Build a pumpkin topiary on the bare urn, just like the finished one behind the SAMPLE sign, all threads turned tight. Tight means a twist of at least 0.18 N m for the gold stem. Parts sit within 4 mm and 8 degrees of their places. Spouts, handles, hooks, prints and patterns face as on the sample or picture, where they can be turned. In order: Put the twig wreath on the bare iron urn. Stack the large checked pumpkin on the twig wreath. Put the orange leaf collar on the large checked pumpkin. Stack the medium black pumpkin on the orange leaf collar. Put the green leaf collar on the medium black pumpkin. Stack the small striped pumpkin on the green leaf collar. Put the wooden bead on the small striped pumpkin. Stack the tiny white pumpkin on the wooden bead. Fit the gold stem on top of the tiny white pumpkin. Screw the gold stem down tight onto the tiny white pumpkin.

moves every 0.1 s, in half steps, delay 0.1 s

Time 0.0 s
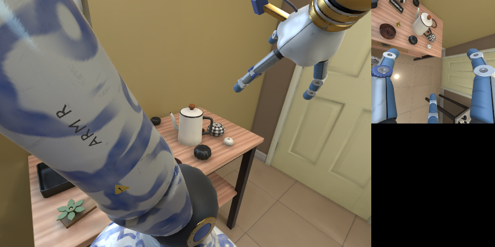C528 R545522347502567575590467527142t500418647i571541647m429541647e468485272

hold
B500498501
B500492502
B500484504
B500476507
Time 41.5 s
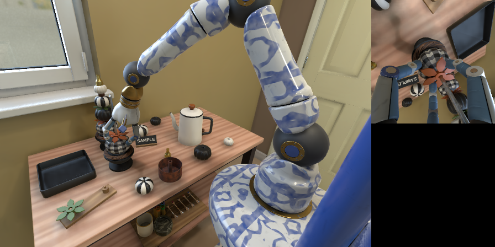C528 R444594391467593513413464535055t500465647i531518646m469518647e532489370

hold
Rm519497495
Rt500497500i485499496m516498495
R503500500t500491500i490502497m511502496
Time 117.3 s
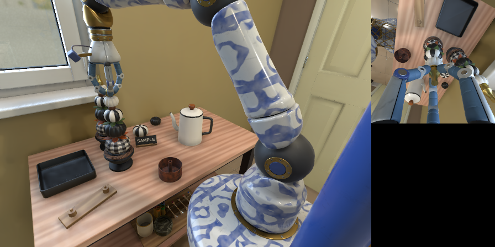C528 R440551393500600501461499592017t500486645i515509645m484509645e512490354

R496502501497614500500
R496502501498614501500
R496502501500614500500
R497502503500614500500
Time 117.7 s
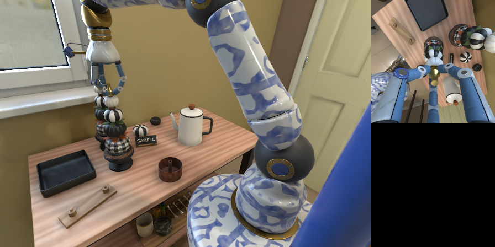C528 R439551393500600500541500591017t500486645i515509645m484509645e510490352

R497502503498614501500
R497502503498612501500
R498502504500612500500
R500502503500610500500
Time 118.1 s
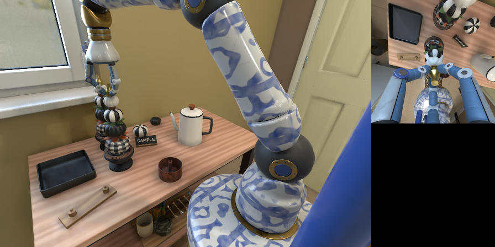C528 R439551393500600500595500532017t500486645i515509645m484509645e507491350

R500502503500600500500
R500502503500580500500
R500502503500546500500
R500502500
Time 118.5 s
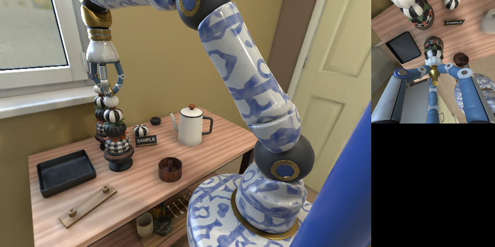C528 R439551394501600500595499468017t500486645i515509645m484509645e506491348

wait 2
R500498500
R500494500
R500492500
R500492500
hold
Rt500515492i476489485m524488484
hold
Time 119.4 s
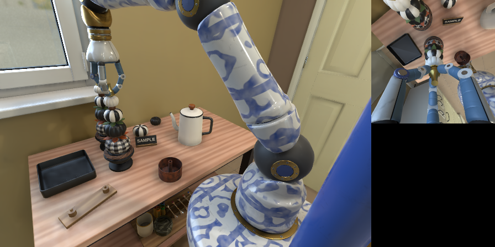C528 R439551394500600500594500465017t500486645i515510645m484509645e506491347

hold
R500496500t500507496i487494493m513493493
R500498500t500499500i499500500m500499500
Ri501500500m499500500
R502498499500498500500t500499500i501501500m499501500
R503498497t500498500i501501500m499501500
R505496496500492500500t500497500i501501500m498501500
R503498497500466500500t500497500i502501500
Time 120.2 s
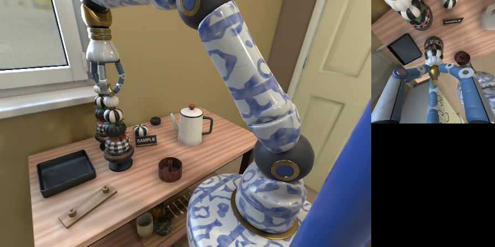C528 R439550394500600500594500466023t500483645i517511646m482510645e506491347

R503500500500438500500i502501499
R503502500500414500500t500496500i501500500
R503500500500398500500t500496501i502500501e512496516
R500500500501392502500t500496501i502500501m499501501
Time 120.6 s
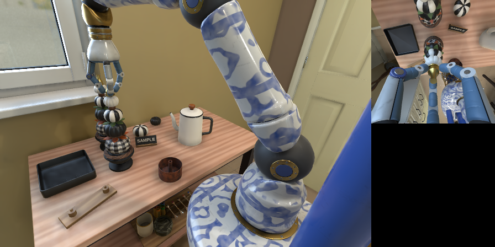C528 R440550394500600500600500506027t500480645i519512645m480511646e507491348

R500500500501392502500t500497501i502501501m498501501
R500498500500394500500
R500498500500392500500
R500500500501392502500t500499500i501500500
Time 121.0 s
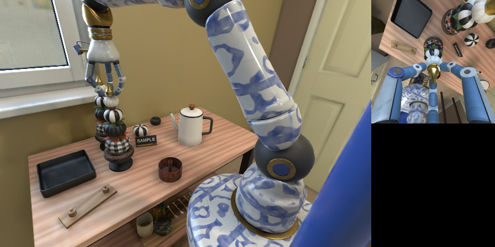C528 R440550393500600500565500576033t500476646i521513646m479512646e509490351

R500500500501392502500
R500498500500392500500
R501500502502392499500
R500500500500392500500
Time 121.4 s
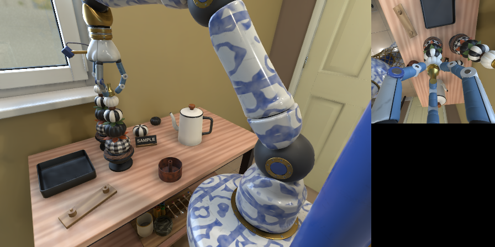C528 R440550394500600500492500600034t500475646i522513646m478512646e511490354

R500498500500392500500
R500500500500392500500
R500500500501392502500
R500500500500392500500
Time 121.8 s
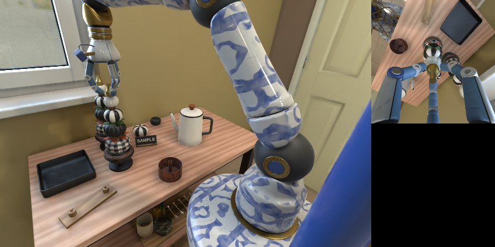C528 R440550394500600500423500564034t500475646i522513646m478512646e512490356

R501500502500392500500
R500500500500392500500
R502500499500392500500
R500500500501390502500
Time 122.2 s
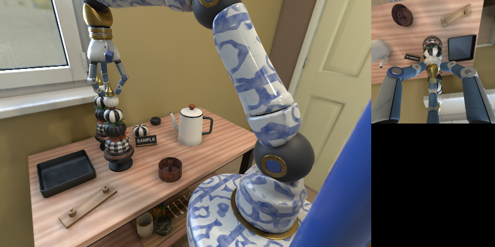C528 R440550394500600500401500490034t500475646i522513646m478512646e513491359

R500500500501390502500
R500498500502392499500
R500498500502392499500
R500500500500392500500
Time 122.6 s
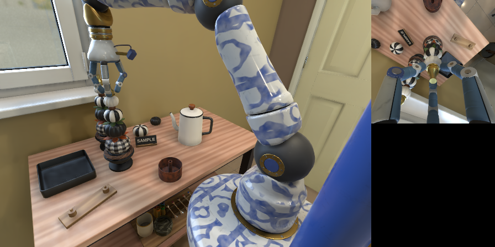C528 R440550393500600500438500421034t500475646i522513646m478512646e514491362

R503500500500392500500
R500500500501392502500e509508522
R500500500501392502500
R501500502500394500500
